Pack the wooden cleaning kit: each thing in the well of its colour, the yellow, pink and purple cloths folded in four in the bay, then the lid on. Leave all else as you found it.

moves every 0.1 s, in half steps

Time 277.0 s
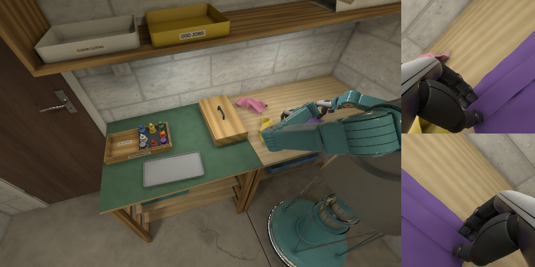C548 R666695453501600500473500596015t515532625i521562626m504561625e737645393 L617695438500600500527500404015t515468625i521438626m504438625e568639367

R498498506i500503500m500504500 L498498506e496492507
R496498507t500497500i500503500m500504500 L498498506t500504500i500496500m500496500
R498500508t500497500i500503500m500503500e497494510 L497500505
R498500506 L498498508
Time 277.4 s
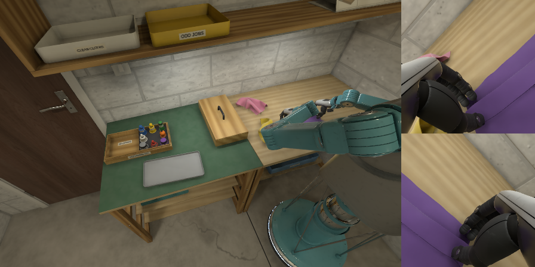C548 R666694455501600500473500596023t515528625i521566626m504566625e736645394 L616694439499600500527500404023t515472624i521434626m504434625e567638368

R498498506 L498498508
R498498506 L498498506
hold
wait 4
L501502498
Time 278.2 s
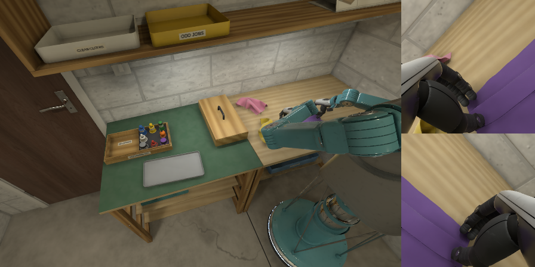C548 R665694455500600500473500596024t515527625i521566626m504566625e736644395 L616694440500600500527500404024t515472624i521434626m504434625e568637368

R501504498 L501504498
R500506500 L500506500
R498506501 L499508502
R496504507 L498506508
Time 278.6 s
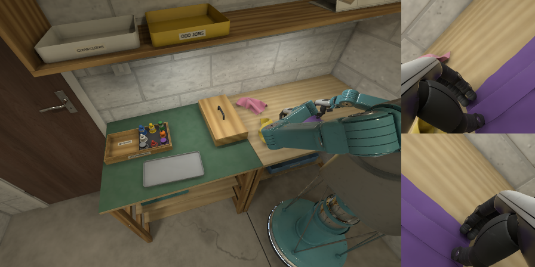C548 R665695455500600500473500596024t515527625i521566626m504566625e736645395 L616695440500600500527500404024t515472624i521434626m504434625e568638368

R496502514 L496502514
R496500515 L496500515
R496500515 L494500515t501500500
R496500515 L496500515
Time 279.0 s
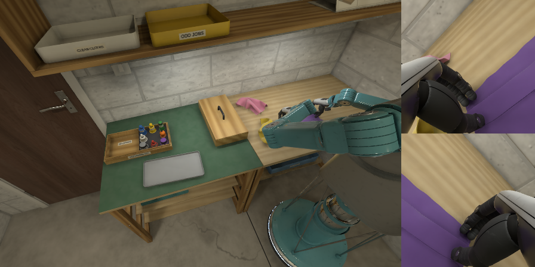C548 R664695458501600500473500596024t515527625i521566626m504566625e734644396 L615695443499600500527500404024t515473624i521434626m504434625e569637369

R496500515t500500499 L496502515
R496502515 L496502515
R496500515 L496500515
R496500515 L496500515
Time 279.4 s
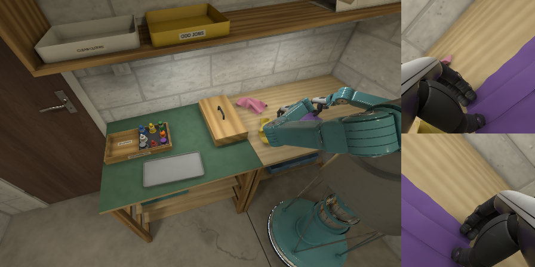C548 R664695462501600500473500596025t515527624i521566626m504566625e732644398 L614695447500600500527500404024t515473624i521434626m504434625e570636371

R496500515 L496500515
R496500514 L496500515
R496500514 L496500515
R496500515t500500501 L496500515
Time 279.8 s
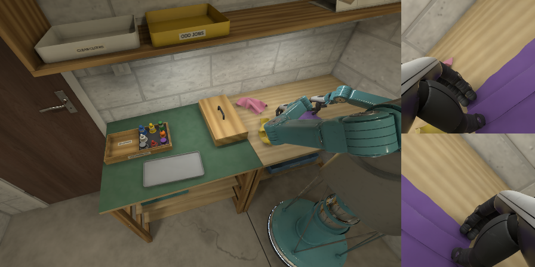C548 R663695465501600500473500596025t515527624i521566626m504566625e730643400 L614695450499600500527500404024t515473624i521434626m504434625e571635372

R495498517 L496498514
R496494515 L496496515
R496492515t500501500 L495492517
R495490517 L495490517
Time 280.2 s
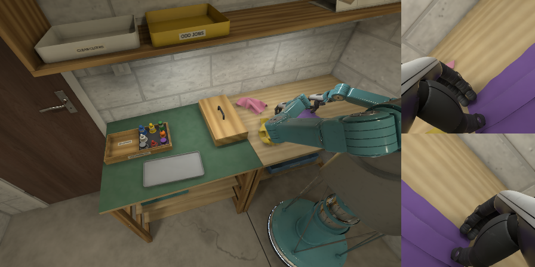C548 R662694468500600500473500596025t515527625i521566626m504566625e728643402 L613694453500600500527500404024t515473624i521434626m504434625e572634374

R496490515 L496490515
R497492512 L497492512
hold
R499498504 L499498502
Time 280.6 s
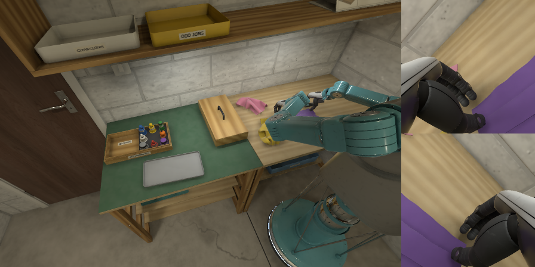C548 R661693471501600500473500596024t515527625i521566626m504566625e726642403 L612693456500600500527500404024t515473624i521434626m504434625e573633375

hold
hold
hold
R500500492t500503500i500497500m500498500 L503500495t500495500i500505500m500505500
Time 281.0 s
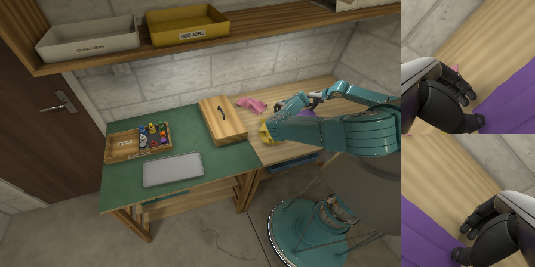C548 R661692471500600500473500596024t515527625i521566626m504566625e726642403 L612693456500600500527500404024t515473624i521434626m504434625e573633375

R502500484t501509498i500494499m500497499 L505500489t500491498i500506498m500503499
R502500478t500503500i500497500m500498500 L509500482t500498500i500503500m500502500
R503500472t500505499i500496499m500498500 L511500476t500496499i500504499m500502499e489502493
R504502468t501513496i500491497m500495498 L513500474t501488496i500509497m500505498
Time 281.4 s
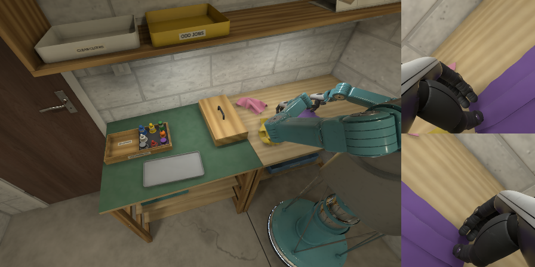C548 R662692466500600500473500596014t515533624i521561625m504563625e728643401 L614693452499600500527500404013t515467624i521440625m504438625e572634374

R502500469t499500500i500499500m500499500 L513500474501500498500t500499500i500501500m500501500
R502500469t501506498i500496499m500497499 L513500474t501493498i500504499m500502500
R502500469t499493502i500505502m500501501 L511500476t499507502i500494502m500499501
R503506474499500502500t500495502m500500501 L512504478t499505502i500496501m500499501
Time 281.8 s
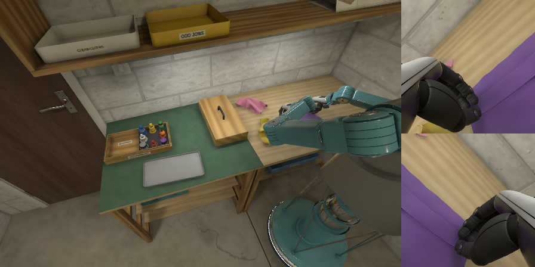C548 R662693459500600500473500596008t515537623i521559625m504561625e731644398 L617693446501600501527500404007t516463623i521442624m504440625e570636372

R503508480e512500493 L509508484m500499501
R501510488t500497501 L505510491t500503501
R499512496 L501512496
R501510498 L501510498
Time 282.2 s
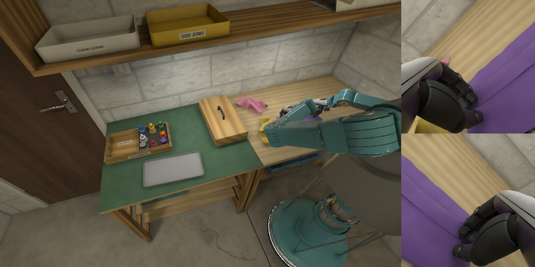C548 R662695457500600500473500596014t515532625i521561625m504561625e733645396 L618695444500600500527500404014t515468624i521439625m504439625e571637370

R500506500 L502506501
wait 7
L500502500
R500502500
hold
Rt500498500i500502500m500503500 L500502500t500502500i500498500m500497500
R499502502 L499502502
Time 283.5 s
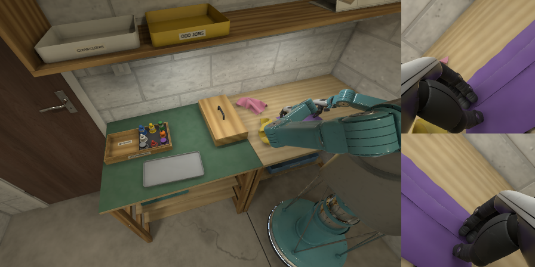C548 R662695457500600500473500596015t515532625i521562625m504562625e733645396 L618695445500600500527500404014t515468624i521438625m504439625e571637370

R499500504t500498500i500503500 L499502504t500503500i500497500m500496500
R498500506t500497500i500505500m500505500 L498500506t500503500i500496500m500494500
R498502508i500504500 L498500506t500503500
Rt500496500i500505500m501507500 L498502506t500504500i500495500m500493500
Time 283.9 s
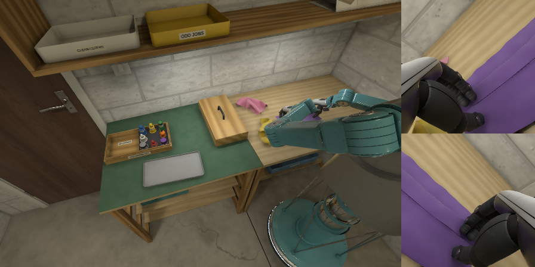C548 R662696458500600500473500596022t515529625i521566625m504566625e732645396 L618696445500600500527500404022t515471624i521435625m504434625e571637371

R500500506i500503500 L498502506m500494501
R500500506t500495500i500506500m500508501 L498500506t500504500i500495501m500493501
R498502506t500497500i500504500 L498502506i500496501m500494501
R498502506t500495500i500504500m500507500 L498502506t500505500i500494500m500493500
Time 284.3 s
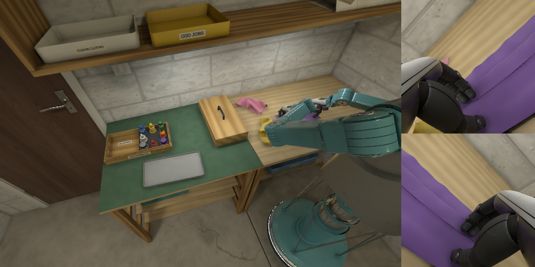C548 R662696459500600500473500596032t515525624i521571625m504572625e731645397 L617696447500600500527500404031t515475624i521430626m504428625e572637371

R498502506m500505500 L498502506i500495500m500495501
R498502506t500495500i500503500m500507500 L498502506t500505500i500493500m500493501
R498502506i500503500 L498502506i500494500
R498500506t500495500i500505500m500507501 L498502506t500505500i500493500m500493500
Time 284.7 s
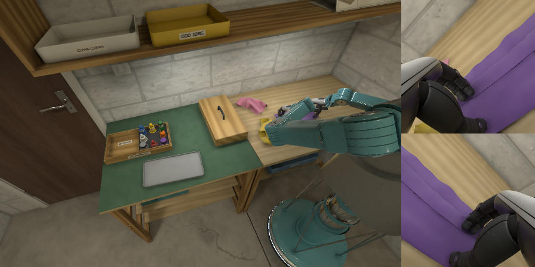C548 R661696460500600500473500596041t515520624i521574625m504578625e731645397 L617696448500600501527500404042t515480624i521423625m504422625e572637372

R498500506i500505500 L498502506
R498502506t501495500i500507500m499506501 L497502505t501505500i500494499m500493500
R498502506i500503500 L497502505t501504500i500495499
R498502506t500495500i500503500m499506500 L498502506t500505500i500494499m501494500
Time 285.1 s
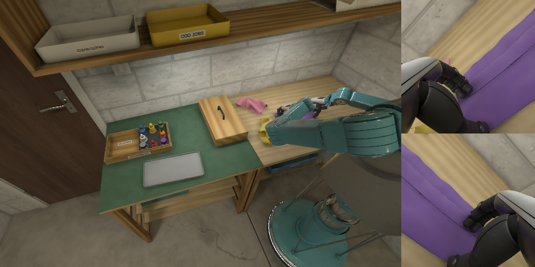C548 R661695461500600500473500596052t515515624i521581625m504583625e730644398 L617696449500600500527500404053t515485624i521417625m504417625e572636372

R498502506m500505500 L498500506t500504500i500499500m501494500
R498502506t500495500i500503500m500506500 L498500506t500504500i500501501m500494501
R498500506 L498502506t500504500i500501501m500495501
R498500506t500496500i500504500m500506500 L498502506t500504500i500499501m500496501
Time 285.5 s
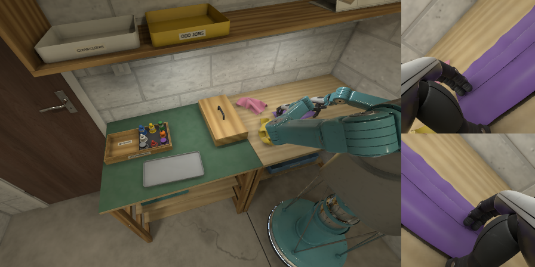C548 R661695462500600500473500596061t515510625i521584625m504588625e729644399 L616696450500600501527500404061t515490624i521415625m505411625e573636373

R498502506t500497500 L498502506t500504500i500498500m500496500
R498502506t500496500i500504500m501505500 L498502506t500504500i500497500m500495500
R498502506t500496500i500503500 L498502506t500504500i500497500m499496500
R498500506t500495500i500504500m501505500 L498502506t500504500i500496500m499495500
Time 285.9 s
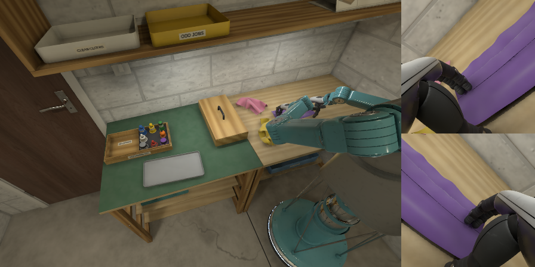C548 R660696463500600500473500596069t515506625i521588625m504592625e729644399 L616696451500600501527501404069t515494624i521412625m505408625e573636373

R498500506i500503500 L498502506t500503500
R498502506t500495500i500505500m500505501 L498502506t500504500i500496500m500495500
R498502506t500497500i500503500
L499500502
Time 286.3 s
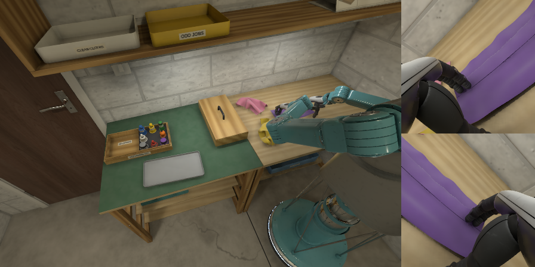C548 R660695464500600500473500596079t515501625i521593625m505597625e728644400 L616696452500600501527501404077t515498624i521408626m504404625e574635374

R499502502m500501500 Li500499500m500499501
Rm500499500 L499502502t500501500m500500501
Lm500501501
Rm500499500 Lm500501500
R500500500m499498500 L500500500m500502500
R500496500 L500496500
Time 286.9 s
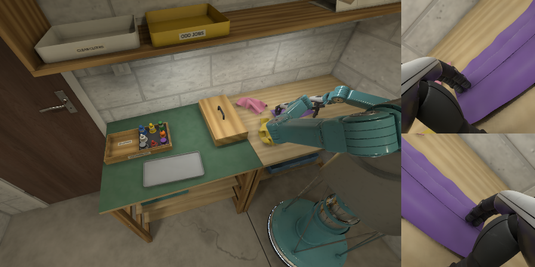C548 R660695465500600500473500596079t515500625i521593625m504596625e728644400 L616695452500600501527501404079t515500624i521407626m504404625e574635374

R502492501m500497500 L500492500m500502500
R501488502t500502500i500497500m500497500 L500488500t500497500i500502500m500502500
R501490502t500508500i500491500m500493500 L499490502t500492500i500508500m500507500
Rt500511500i500488500m500488500 Lt500488500i500511500m500512500
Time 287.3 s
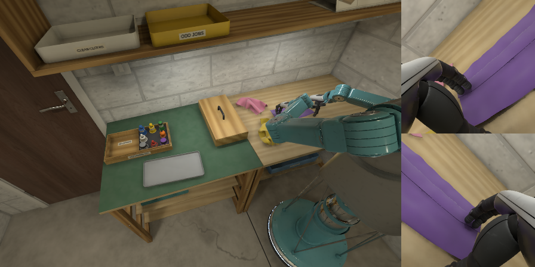C548 R660693465500600500473500596069t515505625i521587625m504590625e728643400 L615693452500600500527500404069t515495624i521412626m504409626e573635374

R501498502t500511500i500488500m500488500 L498498501t500488500i500511500m500512500
Rt500510500i500488500m500488500 L498498501t500489500i500511500m500512500
R501500502502500501500t500510500i500488500m500488500 L498500501502500501500t500490500i500512500m500512500
Rt500509500i500488500m500488500 L498500501t500491500i500512500m500512500
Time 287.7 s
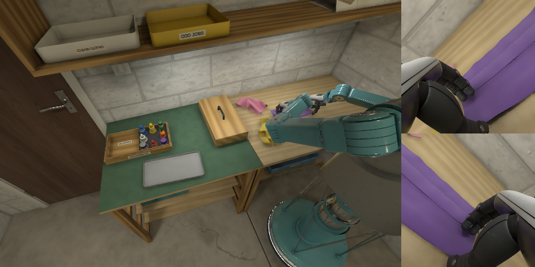C548 R661693465499600501473499596041t515517625i521572625m504575625e728643400 L615693453500600501527501404041t515482624i521426626m504425626e573635374

R499500502t500509500i500495500m500490500 L498500501t500491500i500506500m500508500
R499500502t500509500i500496500m500495500 L498500501t500492500i500506500m500506500
R501500502t500504500m500497500 L498500501t500497500i500503500m500504500
R501500502t500500499i500499500m500499500 L498500501501500502500t500501500i500502500m500501500
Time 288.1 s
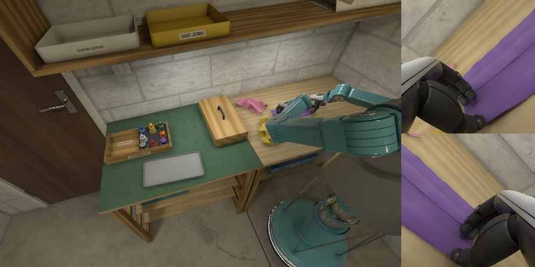C548 R661693466499600501473499596027t515525625i521567625m504567625e728643400 L615693453500600501527501404026t515474625i521433626m504433626e573635374

R501500502502500501500t500504499i500496499m500497499 L498500501t500496499i500504499m500503499
R499500502t500502500i500499500m500499500 L498500501t500498500i500501500m500501500
R501500502t500504500i500498500m500499500 L498500501
Rt501508498i500496499m500498499 L498500501
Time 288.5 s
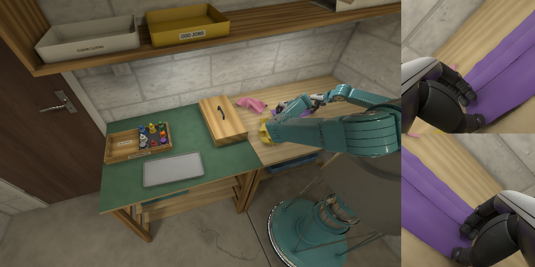C548 R661693466499600502473498596022t515528624i521565625m504566625e729643400 L614693453499600502527502404023t515473624i521434626m504434626e573635374

R501500502502500499500t500499500i500501500m500501500 L498500501502500501500i500499500
R501500502t500498500m500501500 L498500501
R499502502 L498504501
R499506502t500498501 L498506501
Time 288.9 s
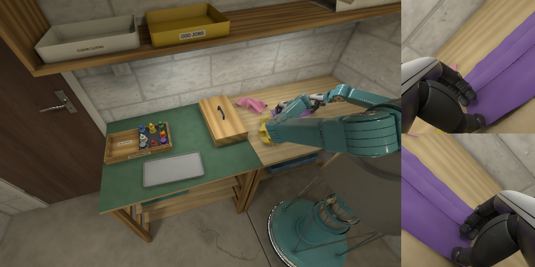C548 R661693467500600503473497596023t515528624i521566625m504566625e729643400 L613694454499600503527503404024t515473625i521434625m504434626e572635374

R499508502 L499508502
R502510501 L500510500
R502508501 L500508500
R500504500 L500504500
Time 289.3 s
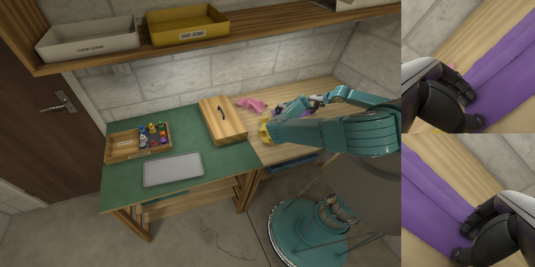C548 R661695467500600503473497596024t515527625i521566625m504566625e728643400 L613695454499600503527503404024t515473625i521434625m504434626e573635374

hold
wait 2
R500502500 L500502500
R500504500 L500504500
R500506500 L500506500
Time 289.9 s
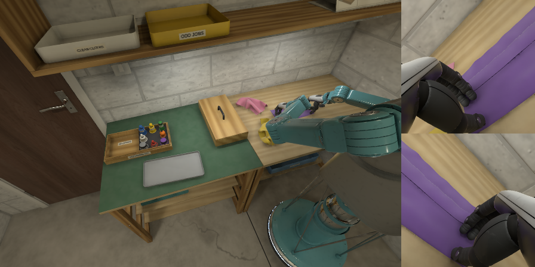C548 R661696467500600503473497596024t515527625i521566625m504566625e728644400 L613696454499600503527503404024t515473625i521434625m504434626e573635374

R500506500 L500506500
R500508500
L500506500
Rt501503499i500499500 Lt500498500i500502500m500501500
R500506500t501507499i500497500m500499500
Rt501511497i500494498m500498499
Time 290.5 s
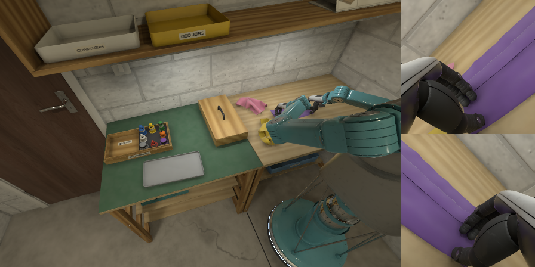C548 R661696467500600503473497596022t515529624i521565625m504566625e728644400 L613696454499600503527503404023t515472625i521435626m504435626e573635374

Rt501511497i500494498m500497499 Lt501498500m500501500
Rt501513496i499492498m500495499 Lt501497499i500502499m500502499
R500504500t501511497i499493498 Lt501492498i500505499m500503499
R500504500 Lt502487497i500508498m500504499
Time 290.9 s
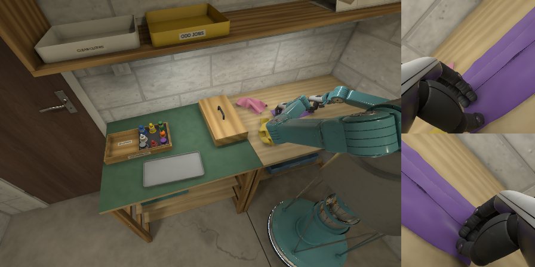C548 R661696467500600503473497596004t516541621i520558623m504562624e728644400 L613696454499600502527503404018t515470624i521437625m504436625e573635374

R502506501t500504499i500496499m500498500 L500504500t501488497i499507498m500504499
Rt500501500i500499500
Rt500498501i501500501m500500501 L500504500t500498500i500501500
Rt500497502i500501501 L500504500t500503501i500499501
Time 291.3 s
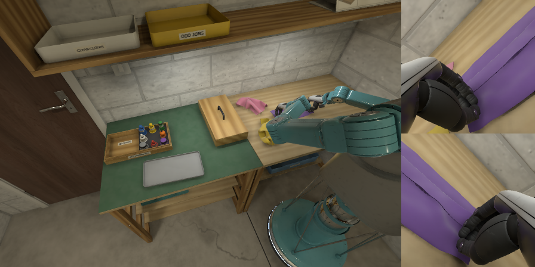C548 R661696467499600503473497596003t515541621i521557623m504561624e728644400 L613696454499600503527503404002t516459621i520444623m504440624e573635374

Rt500496502i500502501 L500504500t500505502i500498502m500500501
Ri500502501 L500506500i500498501
R501506498t500496501 Lt499505502
hold
Rt500496502 L501506498
Ri500502501 Li500498501
Rt500495502 Lt500505501i500497501m500498501
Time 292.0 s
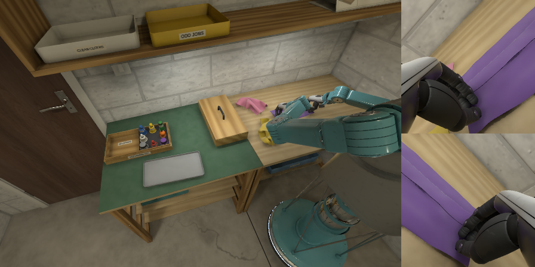C548 R661696467499600503473497596006t515540623i521559625m504561624e728644400 L613696454499600503527503404006t515462623i521442625m504441624e574635374

Rt500494501m500500501 Lm500499501
hold
Rt500497501i501500500m500501501 Lt500502501i501500500
R502506499t500497501 Lt500495499i500504499m500501500
Rt500501500i500498499m500499500 Lt501489497i500508498m500503499
Rt501505498i499495498m500498499 Lt501487496i499509497m500504499
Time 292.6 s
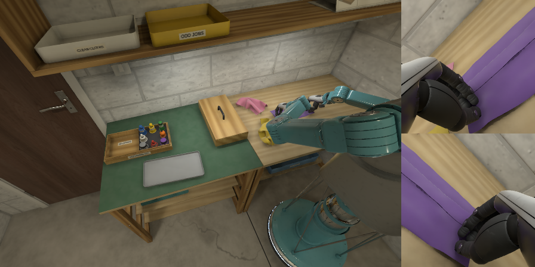C548 R661696467499600503473497596006t515538623i521559625m504561625e728644400 L613696454499600503527503404001t516459622i521445624m504441624e574636374

Rt501511496i499492497m500496498 Lt502485494i499510496m500505498
Rt502516494i499490496m500495498
Rt502521490i499487494m500493497 Lt502486494i500510496m500505498
R500504500t503521490i499486494m501493498 Lm500504499
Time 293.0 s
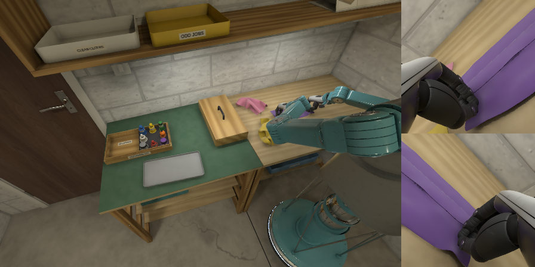C548 R661696467500600503473497596000t515546621i520554623m504556623e728644400 L613696454499600503527503404000t515454621i520447623m504446622e574636373

Rt504519491
R502506501t504517492 Lt503489495
Rt504515493i501486495m500497499 L500506500t502491497i499509497m500502500
R502506501t504513494i501488496m500498499 Lt502492497i499508497m500501500
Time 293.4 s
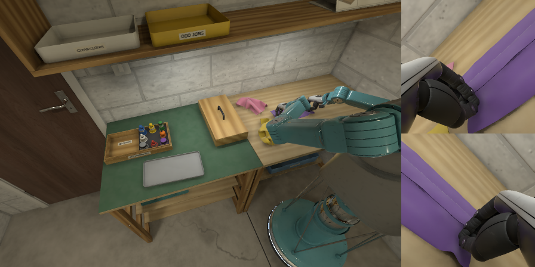C548 R661696467499600503473497596000t514547621i519554624m505553623e728644400 L613696454499600503527503404000t515454621i521447624m504447623e574636373

Rt505519490i501484493m500495498 Lt503484492i498513494m500504498
Rt505522489i500483492 Lt504478488i498517492m501506497
R500506500i499482492m500495498 Lt505477488
Rm500495498 Li499518492
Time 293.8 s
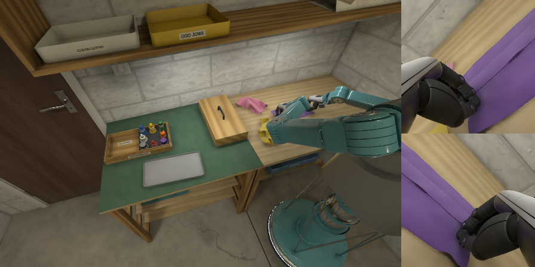C548 R661696467499600503473497596000t515548621i522552624m505553623e728644400 L613696454499600503527503404000t515452620i523448624m505448623e574636373

Rt504521488m500494497 L501506498i497516492
R499500502500500500500t501493504i499502502m500502503 L499500502500500500500t500508504i498498502m499497503
Rt501496504i498499502m500499503 L498502501t501505504i499501501m499500502
Rt501497503i499498501 Lm499501502
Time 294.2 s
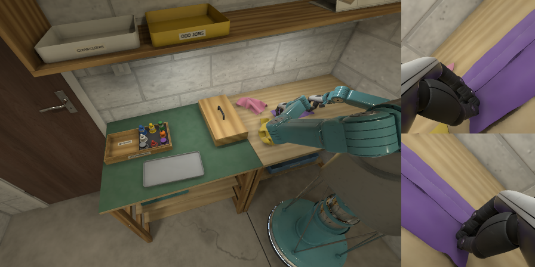C548 R661696467499600503473497596000t514544624i521553626m504553625e728644400 L613696454499600504527504404000t514456623i521447625m504447625e573636373

R502504501t501503501i499495499m500496500 Lt501499502i500505500m500503501
Ri500494498m500495500 Lt501497500i500505499m500504500
Rt502508497i499491497m500497498 Lt501497500i500506499m500505500
Rt503522491i498481492m500491496 Lt502490496i499509497m500504498
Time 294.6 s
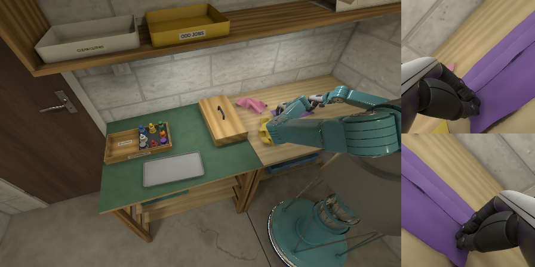C548 R661696467499600503473497596000t514544625i522552626m504550625e728644400 L613696454499600504527504404000t514456625i522448626m504450626e573635374

Rt505534483i496474487m501488493 Lt504478490i498517493m501508496
Rt505535483i497474487 Lt506466482i497524488m501511493
Lt506468483
Lt506470484
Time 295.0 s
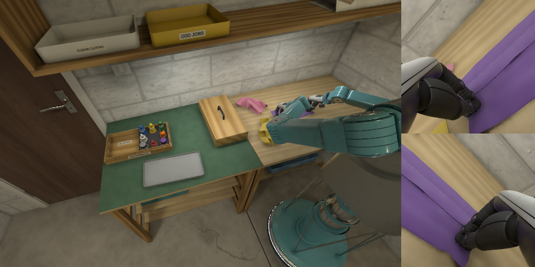C548 R661696467499600503473497596000t512548624i521549625m502548625e728644400 L613696454499600503527504404000t512450623i521451625m502452624e574635374

Rt507532483m503489494 Lm503509495
hold
hold
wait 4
R500500500 L500500500
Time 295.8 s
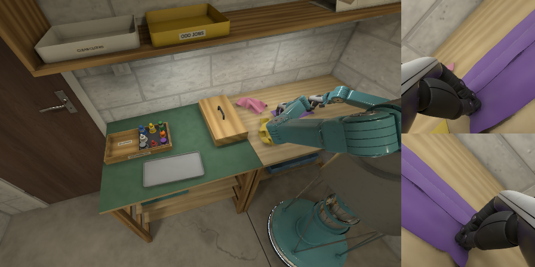C548 R661696467499600503473497596000t513549624i522549625m504548625e728644400 L613696454499600503527504404000t514450623i522451625m505451624e573635373

R500496500 L500496500
R500492500 L500492500
R498488499t506531484i496477488 L500488500t505473485i497521489
R498488499500492500500t504517492i498491496m501498498 L502488499500508500500t504486492i498508496m500501497
